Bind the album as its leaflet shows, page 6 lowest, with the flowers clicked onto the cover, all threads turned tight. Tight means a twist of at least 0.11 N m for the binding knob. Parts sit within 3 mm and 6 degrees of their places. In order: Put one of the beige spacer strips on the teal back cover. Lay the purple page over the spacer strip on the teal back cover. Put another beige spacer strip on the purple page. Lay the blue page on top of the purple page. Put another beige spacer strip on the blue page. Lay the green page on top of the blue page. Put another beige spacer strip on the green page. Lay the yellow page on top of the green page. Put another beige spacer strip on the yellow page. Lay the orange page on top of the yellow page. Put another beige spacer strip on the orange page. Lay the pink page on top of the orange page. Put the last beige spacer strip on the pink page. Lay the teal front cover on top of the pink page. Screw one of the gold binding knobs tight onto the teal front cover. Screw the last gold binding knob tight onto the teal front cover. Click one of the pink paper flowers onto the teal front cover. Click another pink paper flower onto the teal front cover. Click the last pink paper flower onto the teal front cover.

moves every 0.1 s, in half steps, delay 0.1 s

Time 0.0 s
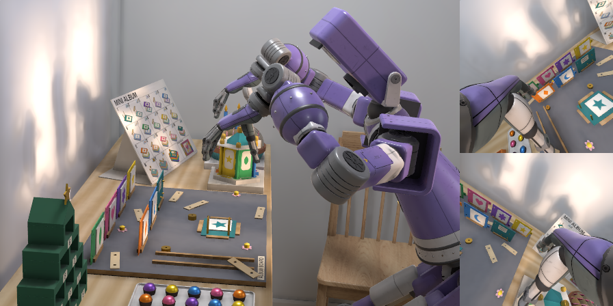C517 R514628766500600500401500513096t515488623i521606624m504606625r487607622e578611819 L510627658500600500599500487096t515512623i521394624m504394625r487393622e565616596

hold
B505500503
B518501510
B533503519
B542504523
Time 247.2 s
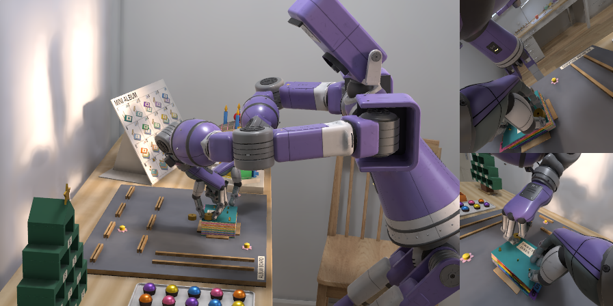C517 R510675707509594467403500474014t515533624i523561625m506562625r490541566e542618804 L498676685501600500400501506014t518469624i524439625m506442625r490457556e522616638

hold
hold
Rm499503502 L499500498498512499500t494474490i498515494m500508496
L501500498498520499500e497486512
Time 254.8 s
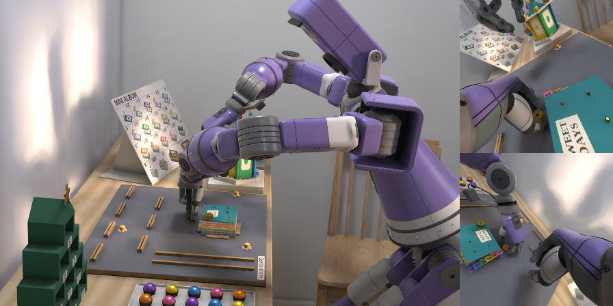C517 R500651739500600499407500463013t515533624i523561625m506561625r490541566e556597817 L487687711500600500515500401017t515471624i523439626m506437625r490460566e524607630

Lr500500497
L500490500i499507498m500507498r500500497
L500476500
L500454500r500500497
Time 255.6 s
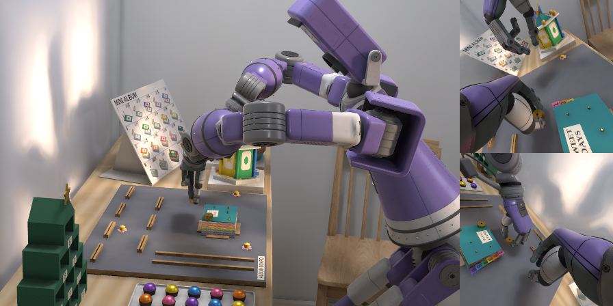C517 R501652737501600497407500463013t515533624i523561625m506561625r490541566e555598816 L489672708499600500521500402015t515469624i524440625m506438625r490459558e526598627

R520536433479508494500 L568470427499456498500e562446424
R522542425477510492500 L572488426501454498500e565490414
R522542425477508492500 L568496432501456498500e563528413
R520538435479508494500 L555502442500462500500e558544423
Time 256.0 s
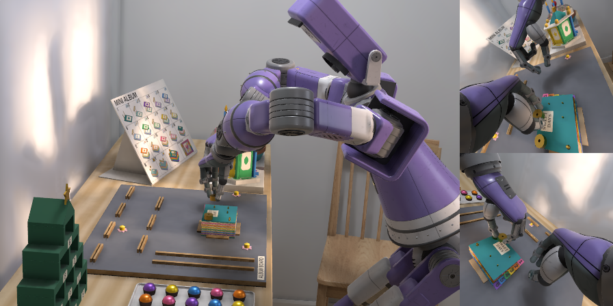C517 R505660722506598482405500469013t515533624i523561625m506561625r490541566e549603811 L503665693500600500550500413015t515469624i524440625m506438625r490458556e539587611

R517534446481508495500 L544510454500468500500e546546446
R514526456485506496500 L529518469501478498500e530530467
R510520463486504496500 L515528483501488498500e512520485
R506516477 L506530493
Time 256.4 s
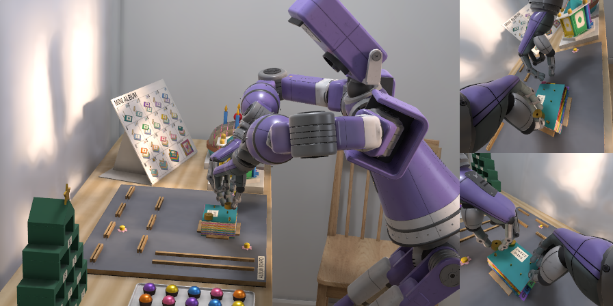C517 R509667710508595469404500474013t515533624i523561625m506561625r490541566e543610806 L512668684500600501567500425015t515469624i524440625m506438625r490458556e549595598

R503506490496500499500 L501512498498500499500
L500500500
hold
hold
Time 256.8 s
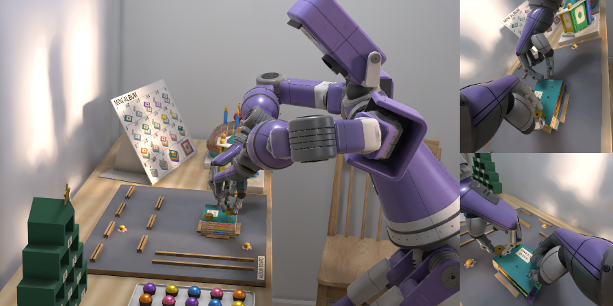C517 R510668708509594467403500474013t515533624i523561625m506561625r490541566e542614805 L512671684500600500567500426015t515469624i524440625m506438625r490458556e549598598

R502516501 L501506502503498505500
R502530501502500501500 L503510503504498507500
R500532500 L503512503
R500526500 L499510502501500502500
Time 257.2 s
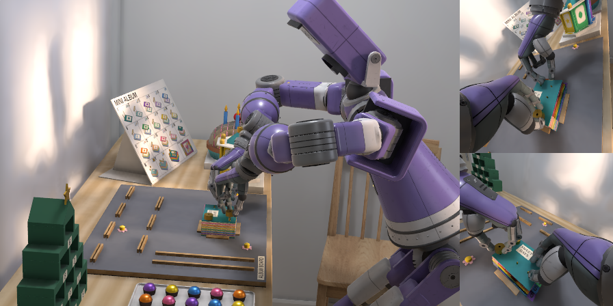C517 R510672708509594467403500474013t515533624i523561625m506561625r490541566e542616805 L512672684497600502568503427015t515469624i524440625m506438625r490458556e549599597

R500518500 L500510500
R500512500 L500508500
R500506500 L500506500500504500500
L500504500500510500500
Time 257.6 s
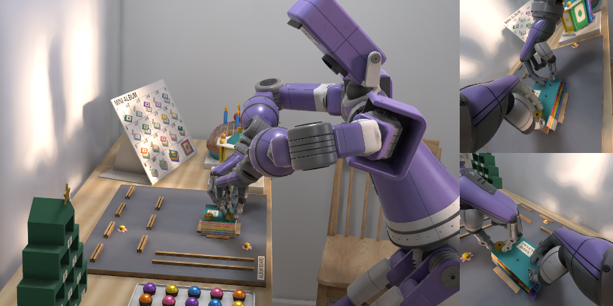C517 R510675708509594467403500474013t515533624i523561625m506560625r490541566e542619804 L512674685496600502567504426015t515469624i524440625m506438625r490458556e549601597

Rm500502501e500500500 L500504500500524500500e501480502
L502502499500538500500
L502502499501544498500e491452518
L501502498501544498500m500508497r500499499e488454520
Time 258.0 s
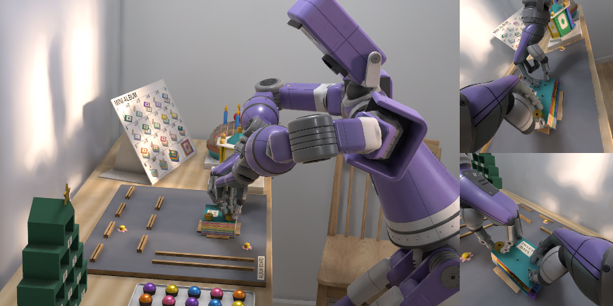C517 R510675708509594467403500474013t515533624i523561625m506560625r490541566e542619804 L512675684497600503551504414015t515469624i524440625m506438625r490458556e549598598

Rm500503501 L498502499500544500500e491486510
L498502499499548502500e494530498
L501502498500554500500
Rm500503502 L501502498500558500500
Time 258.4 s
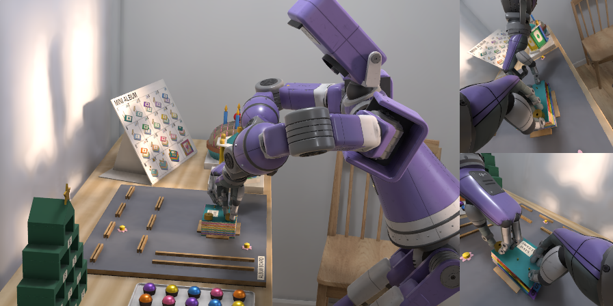C517 R510675708509594467403500474013t515533624i523561625m506561624r490541566e542619804 L512675684497600503519504402015t516469624i524440625m507438625r490457555e547595600

L501502498500560500500
L501502498498576499500
L501502498498602499500e444528553
Rm500503502 L499502498501616498500
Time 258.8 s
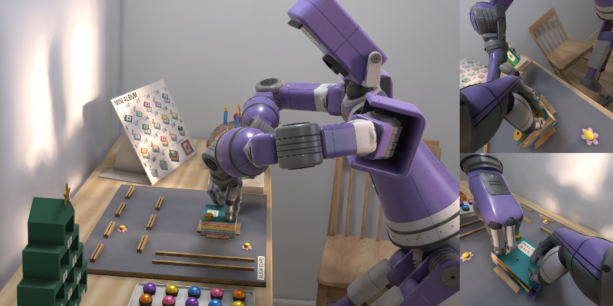C517 R510675708509594467403500474013t515533624i523561625m506561625r490541566e542619804 L512675684499600504467503406015t516469624i524440625m507438625r490457555e543603602

L499502498501618498500e433510585
L499502498498620499500
L498500499498620501500e445502597
L498502499498620499500
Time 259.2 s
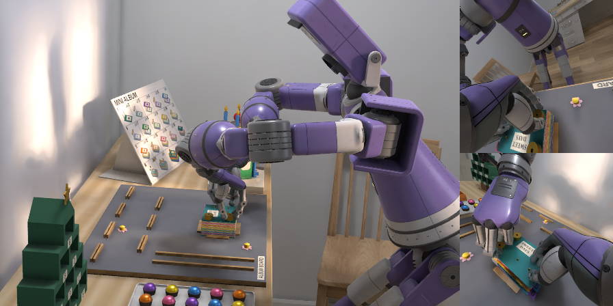C517 R510675708509594467403500474013t515533624i523561625m506561625r490541566e542619804 L512675684503600503406504465015t516470624i524440625m507439625r490457555e529606619

L498502499498618499500e466494586
Rm500504502 L498500499498618501500
L500500500498616501500e483486564
L500500500498586501500
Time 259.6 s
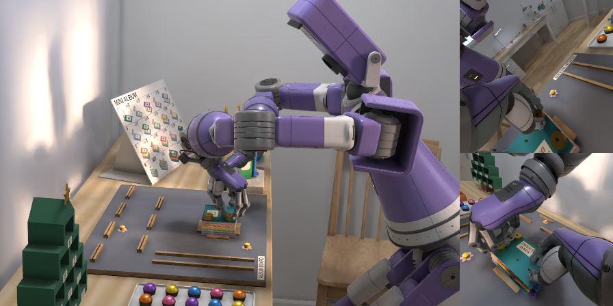C517 R510675708509594467403500474013t515533624i523561625m506561625r490541566e542619804 L512675684504600500413504549015t516470624i524441625m507439625r490457555e521605637

Rm500505502 L498500499498538501500
hold
hold
L502502501501498504500t499488497i499505498m499506497
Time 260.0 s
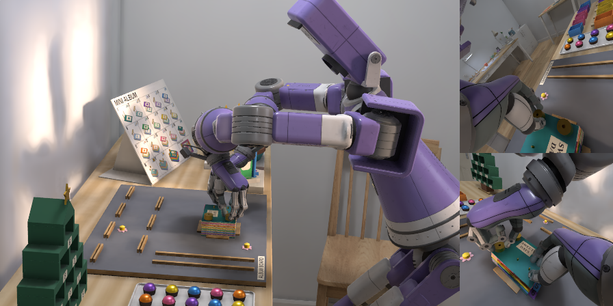C517 R510675708509594467403500474014t515533624i523561625m506561625r490541566e542619804 L512675684504600498430504571015t516470624i524441625m507439625r490457555e520604642

Rm500504502 L501502502504488507500t500495499i500502499m500503499
Rm500504503 L501502502502450507500t500501500i500499500m500499500e507498475
L501502502501410502500
L499502502500390500500t500502500i500498500m500499500e515514446
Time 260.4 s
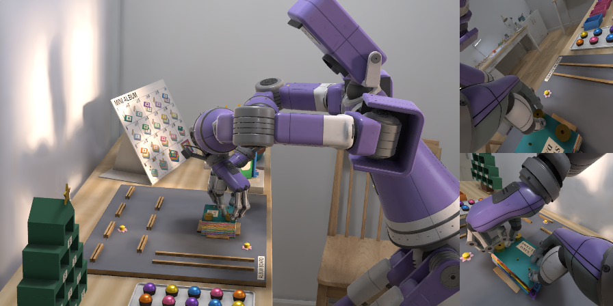C517 R510675708508594467403500474013t515533624i523561625m506561626r490541566e542619804 L512675684500600500414500551018t516471624i524439625m507438625r490457555e521604640

L498502499500382500500t500502500i500498500m500498500e522506434
L498500499500380500500m500498500
L498498499502380501500e543498412
L500500500502384501500t500499500
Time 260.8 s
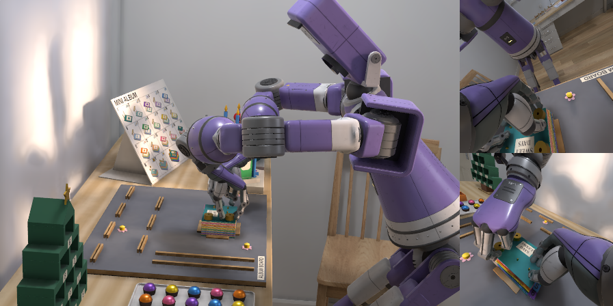C517 R510675708508594467403500474013t515533624i523561625m506561626r490541566e542618804 L512675684500600499406500467022t516473624i524437626m507436625r490457555e526605626

Rm500505501 L498498499502380501500t500498500e560494411
L498500499502382501500r500500501
L501500498500386500500i500499500m500499500e560474433
Rm501504502 L500498500502408501500
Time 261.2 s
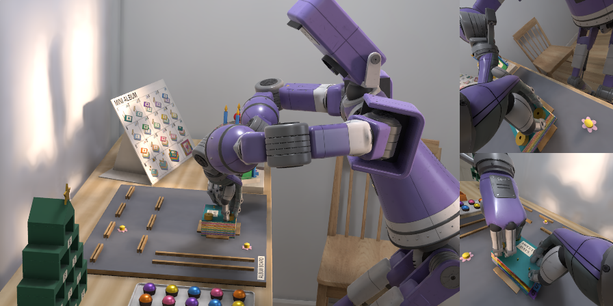C517 R510675708508594467403500474014t515533624i523561625m506562625r490541566e542619804 L512675684500600499467499406020t516472624i524437626m507436625r490457556e538604607

L500500500501428502500i499500500
L500502500500438500500
L500500500500442500500
Rm500504502 L502500501500442500500e516494486
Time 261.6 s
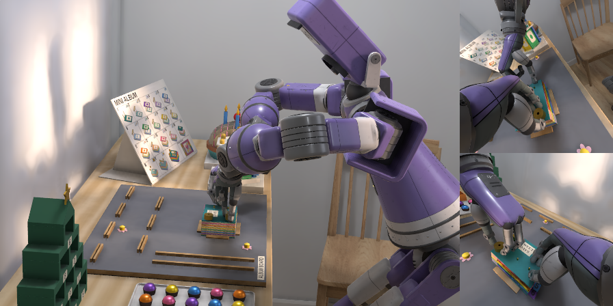C517 R510675708509594467403500474014t515533624i523561625m507562625r490541566e542619804 L511675684500600499520499402022t516472624i523436626m507435625r490457556e545598601

L503500503500440500500e516532478
Re501502498 L500500500500440500500e513552481
Re501500498 L494498498502442501500e510552486
Rm500504502 L494500498502464501500
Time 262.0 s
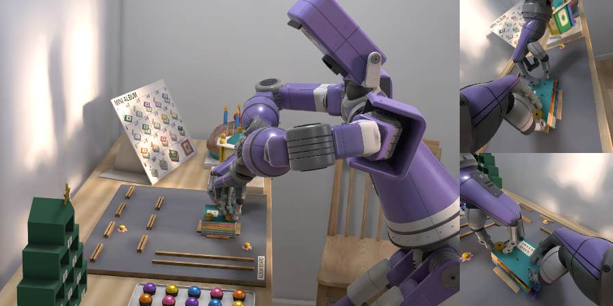C517 R510675708508594467403500474014t515533624i523561625m507562625r490541566e542619804 L512675684500600499559499419021t516472624i523436626m507435625r490457556e548602598

hold
hold
hold
L499500502t499500500i500506500m500505500r500503510
hold
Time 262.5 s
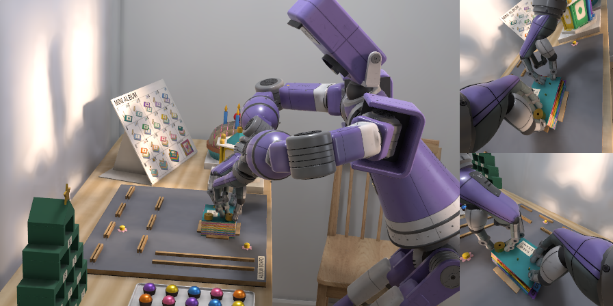C517 R510675708508594467403500474014t515533624i523561625m506562625r490541566e542619804 L512675684500600500568500426022t516472624i523436626m507435625r490457556e549606597

Rm499503502 L500500500500502500500i500506500m500505500
L500500500500504500500i500501499m500505500
L500500500500506500500m500505500
L500502500500514500500t500495499i500505499m500502499
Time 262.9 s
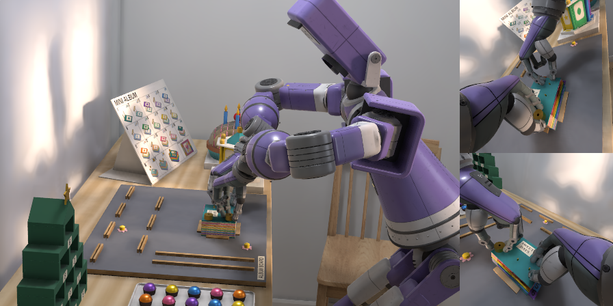C517 R510675708508594467403500474014t515533624i523561625m506562625r490541566e542619804 L511675685500600500567500425018t515474625i524440626m507440626r490460566e549606597

Rm500503502 L502502499500534500500t501489498i499508499m499503498r500500497e499480502
L502502499498554499500t501488497i499508498m499503497
Rm501504502 L501502498498564499500t501488497i498509497m500505497r500500497
L498502499500568500500i498510496m500506497r500500497e490516508
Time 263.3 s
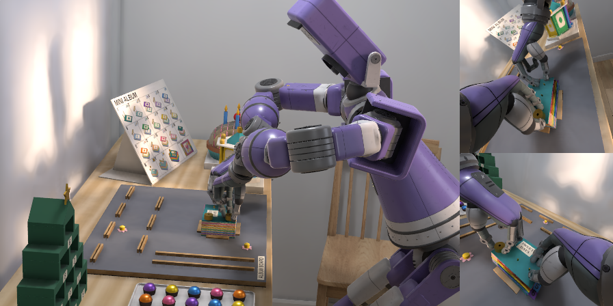C517 R510675708508594467403500474013t515533624i523561625m506561625r490541566e542619804 L512675685500600499547500412016t516471624i524440626m506440625r490460564e548602598

L498500499500572500500t500487496i498511496m500507497r500500497e488550505
L500500500500574500500i498510497m500506498r500500497e482558512
R500506500m500503502 L500500500500584500500r500499497
L501500498500600500500
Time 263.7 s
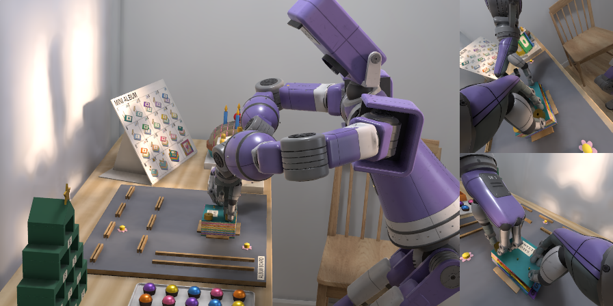C517 R510675708508594467403500474014t515533624i523561625m507562625r490541566e542619804 L512675685500600499496499400015t516471624i525441626m506441625r490460560e545609600

L500500500500614500500i497510496r500499497
L500500500500618500500e434510582
L498500499498616499500
L498500499498616499500r500499499e444490591
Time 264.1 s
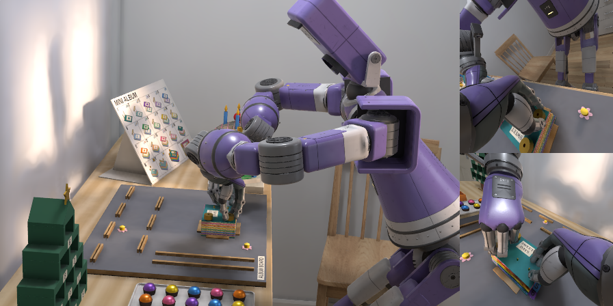C517 R510675708508594467403500474013t515533624i523561625m506561625r490541566e542619804 L512675684500600500426500433015t516471624i524441626m506441625r490458557e533614613

L498500499498618501500e453482589
L498500499499616502500
Rm500504502 L498500499499616502500e472478571
L498500499499616502500e478460565
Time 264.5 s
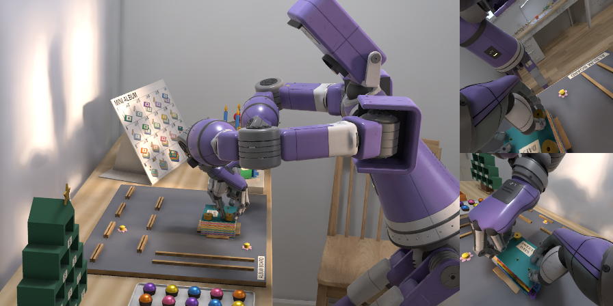C517 R510675708508594467403500474013t515533624i523561625m506561625r490541566e542619804 L512675684501600501401500514015t516471624i524441626m506441625r490457556e524612631

L498500501497596503500e486456550
L498500501498552501500t498487497r500499500
L498500499499516502500
hold
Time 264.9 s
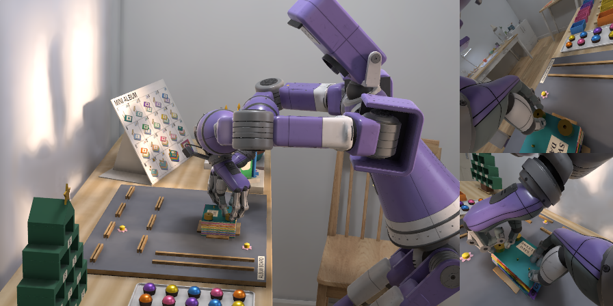C517 R510675708508594467403500474013t515533624i523561625m506561625r490541566e542619804 L512675684501600500429501570015t517471624i524440626m506441625r490457556e521606641

hold
Rm500505502 L498500501499498502500t499493498i499506498m500503498
L498500501499488502500t500499500i500501500m500501500
L498500501500450500500t500501500i500499500m500499500e505502483
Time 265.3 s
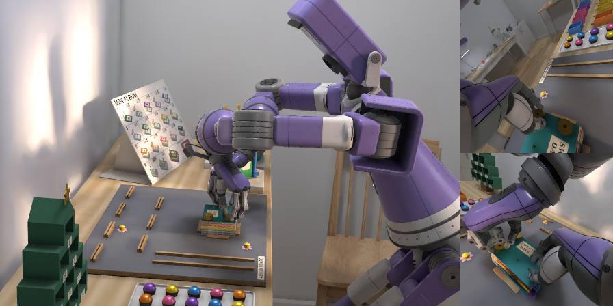C517 R510675708508594467403500474013t515533624i523561625m506561625r490541566e542619804 L512675684500600500429500571015t516471624i524440626m506441625r490457556e521606640

L500500500500410500500t500502500i499499500m500499500
L500502500500386500500t500502500i499499500m500499500e518510443
L498502499502384501500t501503500i500498500m500498500
L498500499502382501500e535502418
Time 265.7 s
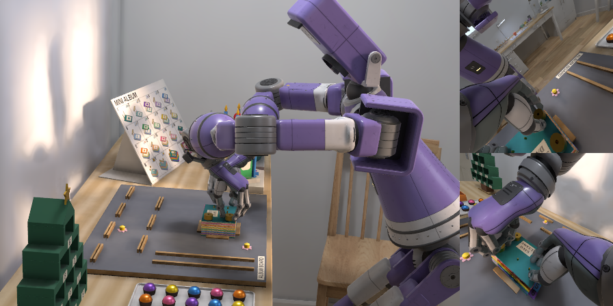C517 R510675708508594467403500474014t515533624i523561625m506562625r490541566e542619804 L512675684500600500402500520020t516473625i524438626m506438626r490457556e523607633

Rm500504502 L500500500500382500500t501500500i500498499m500498499
L498500499500380500500t500498499i500497499m500497499r500501502e551498412
L498500499502380501500t499497500m500498500r500502505
L501500498502382501500i499498500r500503507e566486416
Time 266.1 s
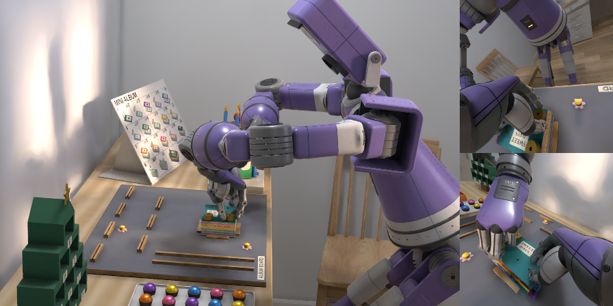C517 R510675708508594467403500474014t515533624i523561625m506561625r490541566e542619804 L512675685500600499422499437023t517474624i524436626m506436625r490457556e531608616

L501500498502386501500i499500500r500502507
L500500500502404501500t499500500e551474450
L499500502501426502500r500500503e530464473
L499500502499432502500
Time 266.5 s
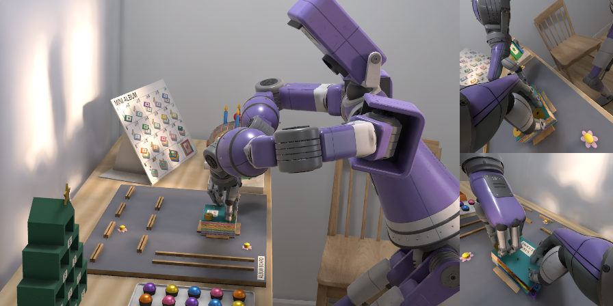C517 R510675708508594467403500474014t515533624i523561625m506562625r490541566e542619804 L512675684500600499492499400023t516472624i524434625m506434625r490460565e543604602

L502500501500436500500e518484486
Re500506500 L502500501502438499500e520518481
Re500504500 L500500500502436499500e518544480
L498500499500436500500e512554487
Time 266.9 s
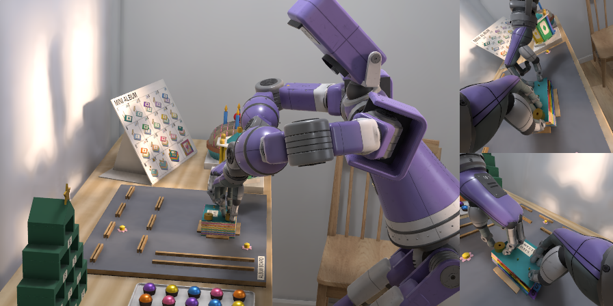C517 R510675708508594467403500474014t515533624i523561625m506562625r490541566e542619804 L512675684500600499540499408023t515473624i523434625m506434625r490460566e548601598

L496500499499452502500
L496498499501476502500
hold
hold
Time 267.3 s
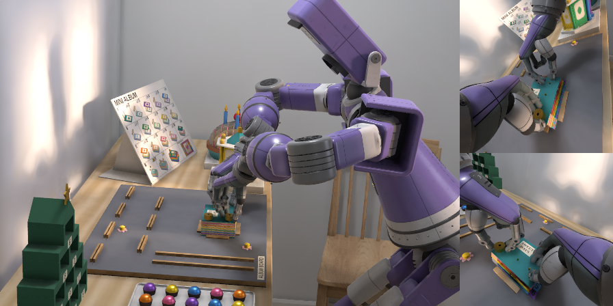C517 R510675708508594467403500474014t515533624i523561625m506562625r490541566e542619804 L512675684500600500568500426023t515473624i523434625m506434625r490460566e549608596

Lt500496500i500503500m500504500
Lt500495500i500505500m500505500
L500500500501502498500t500495500i500505500m500505500
L500500500501504498500t500500499i500505500
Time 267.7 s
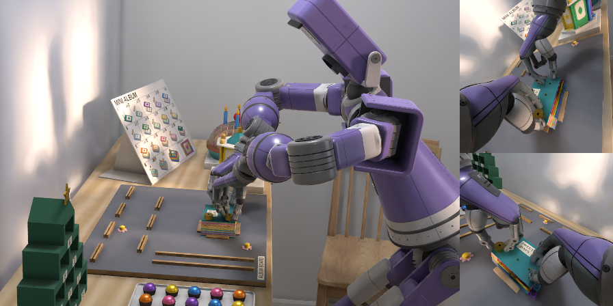C517 R510675708508594467403500474014t515533624i523561625m506562625r490541566e542619804 L512675684500600500568500426018t515471625i524437626m506438626r490460566e550608596

L500500500500506500500t500495499i500502499m500502499
L500502500500514500500t501489497i499504498m500505497r500500498
L502502501498536499500t502484496i499505498m499507497r500500497
L502502501498558499500t501484495i499506498
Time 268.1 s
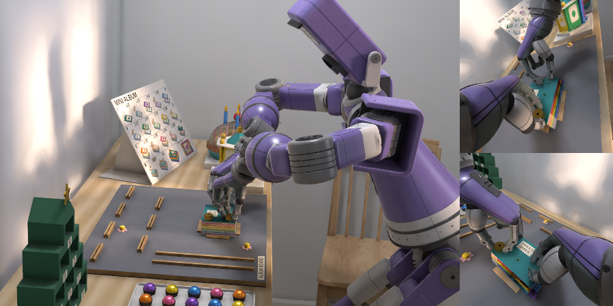C517 R510675708508594467403500474014t515533624i523561625m506562625r490541566e542619804 L512675684500600500561500420016t515470624i524439625m506438625r490460565e550608596

Rm500503503 L500500500500568500500m500507497r500500497
L500500500500570500500t501486496r500500497e481488516
L499500502500574500500
L499500502501576498500r500500497
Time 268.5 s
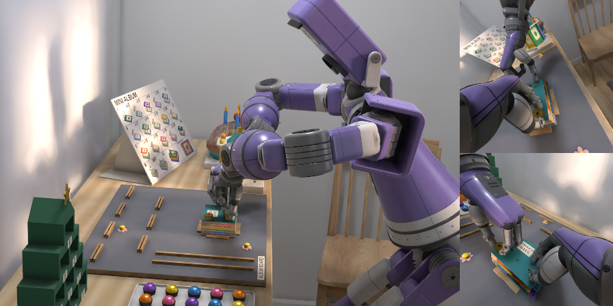C517 R510675708508594467403499474013t515533624i523561625m506561626r490541566e542619804 L512675684500600499515499401015t515469624i524439625m506438625r490460561e548605598

Rm501504502 L500500500501586498500e458516538
L502500501500604500500
L502500501502616501500t500486496r500499498e437514572
L502500501501616498500
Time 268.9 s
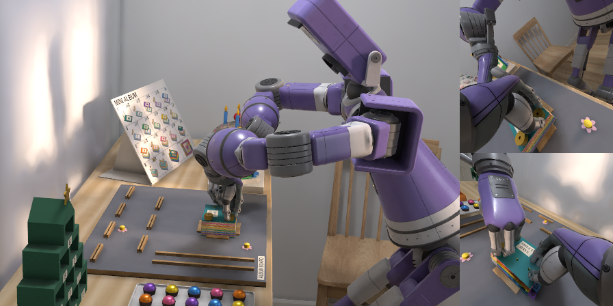C517 R510675708508594467403500474013t515533624i523561625m507561626r490541566e542618804 L512675684500600499448499415015t516469624i524439625m506439625r490460559e539608606

Rm500505501 L502500501500618500500e441504588
L502500501500620500500r500499499
L500500500498616501500e458494586
Rm499505502 L501500498498618501500
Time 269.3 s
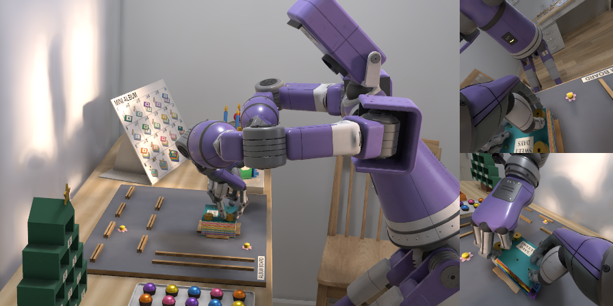C517 R510675708508594467403500474013t515533624i523561625m507561625r490541566e542619804 L512675684500600501401501485015t515469624i524439625m506439625r490458557e527610623

L501500498498618501500e475488570
L501500498500616500500e482480557
L501500498498586499500e489478541
L501500498498538501500
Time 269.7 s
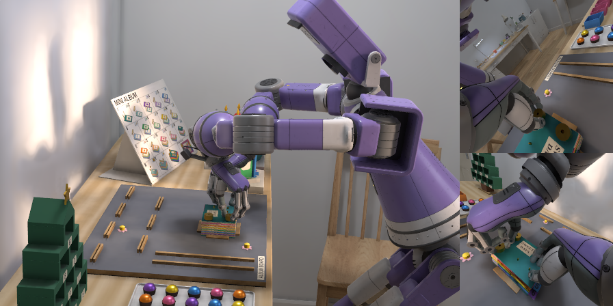C517 R510675708509594467403500474014t515533624i523561625m506562625r490541566e542619804 L512675684501600501423500564015t516469624i524439625m506439625r490458556e521608638

Rm500504503
L499500498499502502500
hold
Lt499486496r500499499
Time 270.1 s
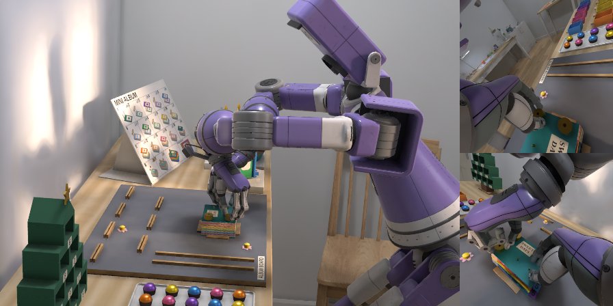C517 R510675708508594467403500474014t515533624i523561625m506562625r490541566e542619804 L512675684501600500430501571015t516469624i524439625m506439625r490458556e520606641

Rm501504502 L501500498499498502500t500493498i499503499m500503499
L501500498499494502500t501500500i500499500m500499500r500501500
L500500500500466500500t500501500r500501501
L500500500500424500500t500501500i500498500m500498500e508506471
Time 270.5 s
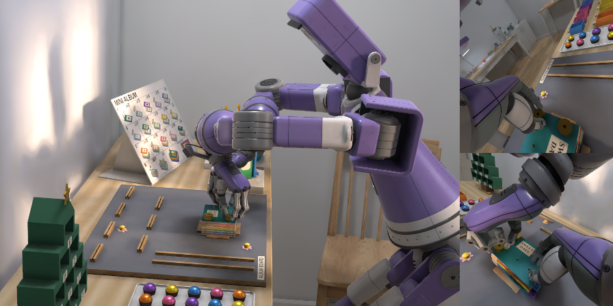C517 R510675708508594467403500474014t515533624i523561625m507562625r490541566e542619804 L512675684500600500426500567018t516471625i524438625m506438625r490458556e521606640

Rm500504502 L498502499500396500500t500502500i500498500m500498500
L498502499500384500500i500498500e521508437
L500500500500382500500
L500500500502382501500m500499500r500500501e540502414
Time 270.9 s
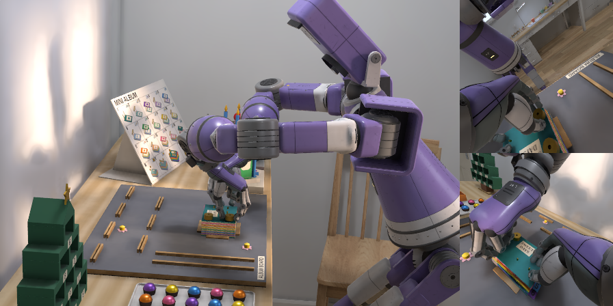C517 R510675708508594467403500474014t515533624i523561625m507562625r490541566e542619804 L512675684500600499400500496022t515473625i524436625m507436625r490458557e523608631

L498502499502380501500m500499500r500501505
L498500499500378500500t500499500i500499500m500499500r500501505e558490410
L500500500500382500500m500499500r500501505
Rm500504502 L498498499501382502500r500501504
